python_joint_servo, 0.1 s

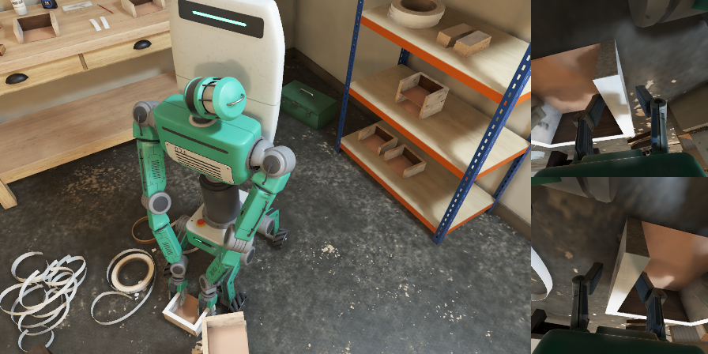R joints 32 -11 29 25 38 25 -63, 338 -86 44, 35 0 -94, -1 100 0, 52. L joints 31 -11 36 24 33 26 -65, 337 82 44, 36 0 -93, -1 100 0, 51. Torso joints 19. Base. Camera 910 746 1832, -60 -34 -72, -49 87 -1
right.servo_j([0.560, -0.199, 0.498, 0.433, 0.669, 0.436, -1.097])
right.gripper.move(0.052)
left.servo_j([0.536, -0.185, 0.630, 0.421, 0.582, 0.461, -1.133])
left.gripper.move(0.051)
torso.move(0.019)
base.move(0.000, 0.000, 0.000)

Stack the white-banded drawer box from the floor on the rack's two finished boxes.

right.servo_j([0.554, -0.199, 0.495, 0.423, 0.653, 0.430, -1.081])
right.gripper.move(0.012)
left.servo_j([0.538, -0.184, 0.631, 0.425, 0.583, 0.462, -1.135])
left.gripper.move(0.011)
